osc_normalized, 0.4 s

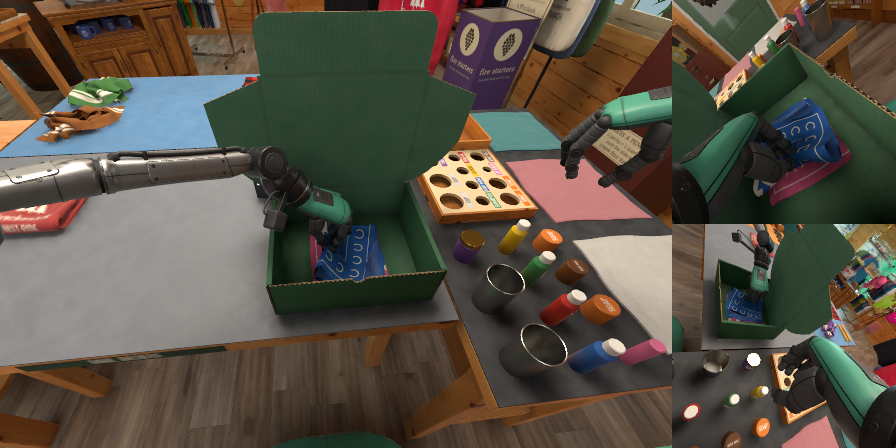R 428 -419 250, 0 0 -100, 62 78 0, 26, tips 15 26 124, 21 68 125, 4 68 125, -12 68 122, -27 70 109. L 490 -40 48, 0 0 -100, 0 100 0, 1, tips 15 -34 125, 24 -49 125, 5 -50 125, -13 -48 122, -27 -49 109. Base. Head -6 41. Camera 133 -8 504, 67 -7 -74, -10 -100 1

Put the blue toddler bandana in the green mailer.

[0.000, 0.000, 0.000, 0.000, 0.000, 0.000, 0.44, 0.000, 0.000, 0.000, 0.000, 0.000, 0.000, 0.000, 0.000, 0.000, 0.000, 0.000, 0.000, 0.000, 0.000, 0.000, -0.001, 0.082, -0.091, 0.000, 0.000, 0.000, 1.00, 0.000, 0.000, 0.000, 0.000, 0.000, 0.000, 0.000, 0.000, 0.000, 0.000, 0.000, 0.000, 0.000, 0.000, 0.000, 0.000, 0.000, 0.000, 0.000, 0.000]
